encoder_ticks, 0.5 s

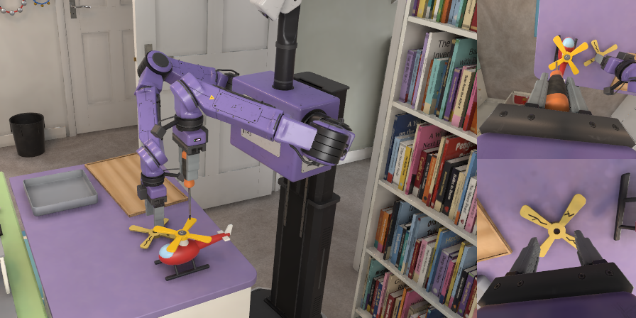R joints 114 15 50 96 -47 -67 91, 484 -51 65, -1 0 -100, 14 99 0, 64. L joints 116 41 87 94 -24 -128 -87, 496 168 322, 0 0 -100, -12 -99 0, 31. Torso joints 751. Base. Camera 1111 1177 939, -55 -71 -44, -81 59 4
3348,2218,2614,3136,1513,1283,3083,64,3370,2520,3032,3119,1779,594,1059,31,751,0,0,2048

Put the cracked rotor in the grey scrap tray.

3323,2210,2606,3127,1487,1305,3078,64,3371,2519,3032,3117,1781,593,1059,20,751,0,0,2048
